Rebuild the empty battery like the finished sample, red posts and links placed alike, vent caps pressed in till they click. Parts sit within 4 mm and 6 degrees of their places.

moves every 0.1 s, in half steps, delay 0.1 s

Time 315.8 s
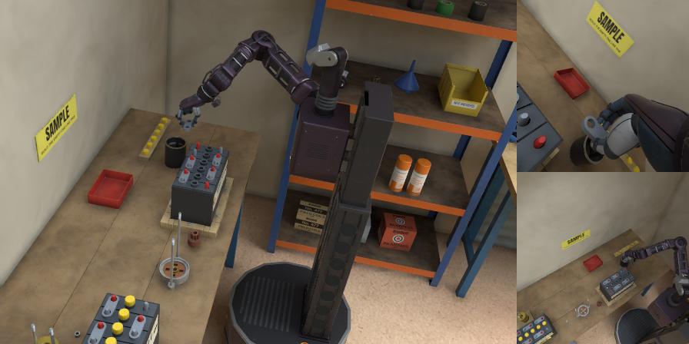C536 R472749647500600501400500496020t512523604i519556605m505554605r492534548l482534543e527696709

R552496423e484450443
R543506445
R530518461
R516520482
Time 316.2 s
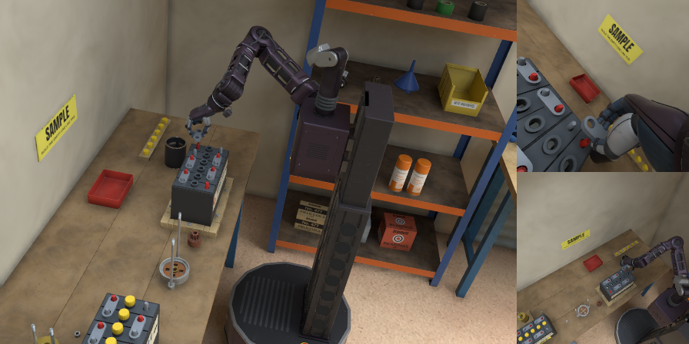C536 R481750633500600501400500497020t512523604i519556605m505554605r492534548l482534543e523688698

R505516491
R501508497
R501504497
hold
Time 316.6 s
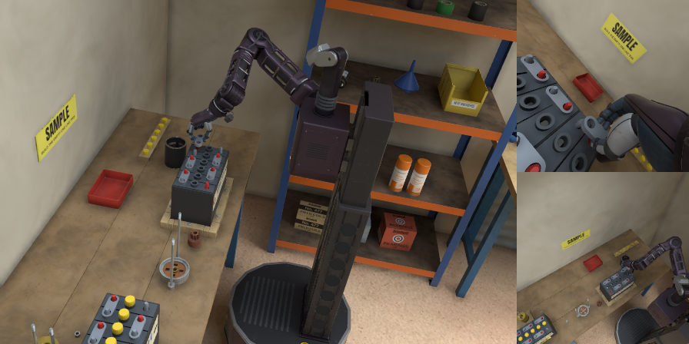C536 R482753632500600500400500496020t512523604i519556605m505554605r492534548l482534543e521689696

hold
hold
R496500491499508503500e497484479
R491504485500516504500e493474461
R491510485502514504500t504526490r500501499l500501499e492480464
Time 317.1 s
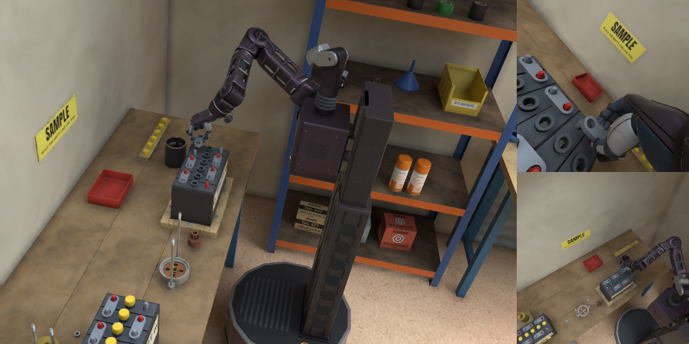C536 R481753631500600500400500500020t512523604i519556605m505554605r492534548l482534543e521689696

R496514491
R499518498
R502522499
R502524499
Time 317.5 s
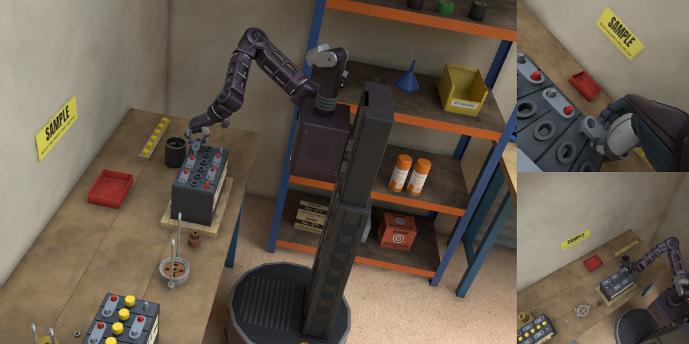C536 R480757630499600500400499504020t512523604i519556605m505554605r492535547l482535542e519688691

R503524496
R503522496
R501518497
R501510497
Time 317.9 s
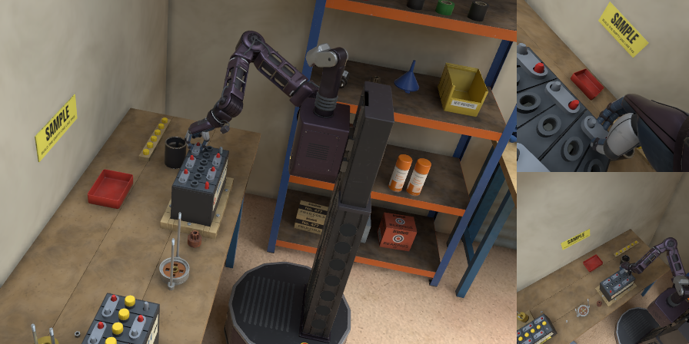C536 R480761630499600501400499504020t512523604i519556605m505554605r492535547l482535542e517690690

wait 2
Rt502514496i500493498m500493497
R501500497t501500500i500499500m500499500
Rt500498500i500502500m500502500
Rt500496500i499504500m500504500
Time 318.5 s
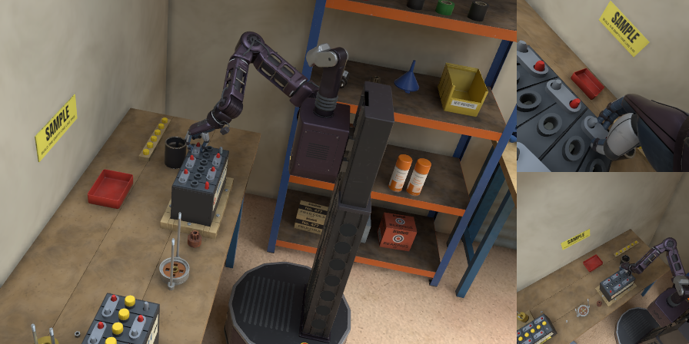C536 R480762630498600501400498504021t512522604i520556605m505555605r492535547l482535542e517691690

Rt500495500i500506500m500506500r500500501l500500501
Rt501495500m500506500r500499505l500499502
Ri500502500m500503500r500499504l501498505
R502492499t501497500l500499503
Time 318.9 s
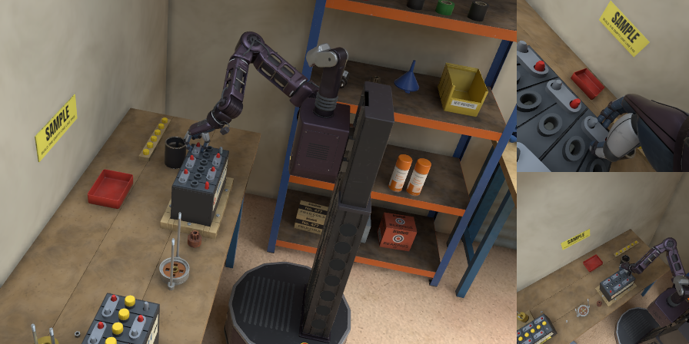C536 R480762630499600501400499504031t512518604i520562605m505560605r492535548l482535543e517691690

R502480499t502498501r500500502
R501466497t501500500l500500501
R501458497t500501500r500500502e516472501
R496456511t499500500i500502500m500502501l500500502
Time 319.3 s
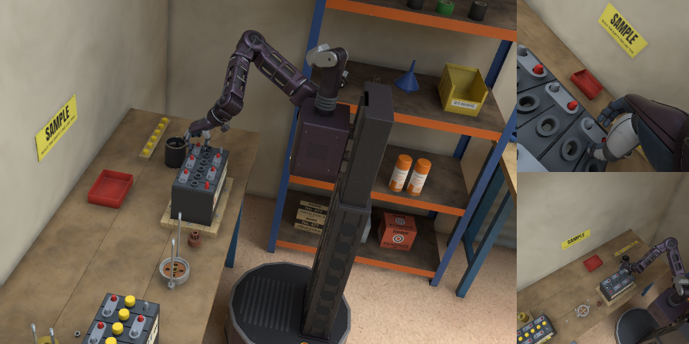C536 R480759630499600501400499504034t513515605i519562605m505561605r492534552l482534546e518689691

R486464535r500500502
R473478566t500499500
R464496592m500501500r500500502l501499502
R457508606e542526575
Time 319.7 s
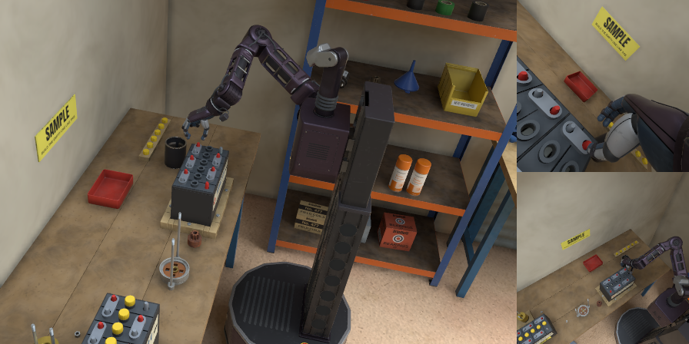C536 R478752636499600501400499504036t512515604i519564605m505563606r492534554l481534548e523686697

R457514611e544530570
R456516609501504502500e540532561
R456518609500508500500e535532552
R455520612500514500500
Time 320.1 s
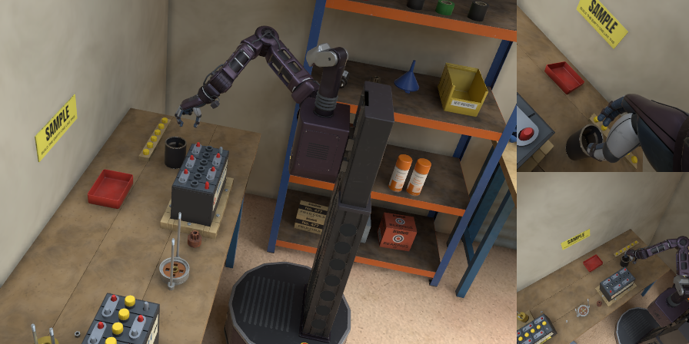C536 R469754658499600500400499504036t513515604i519564605m505564605r492534555l482532550e531692710

R457522611500516500500
R456522609501518502500
R456524609501520502500
R456526609500520500500
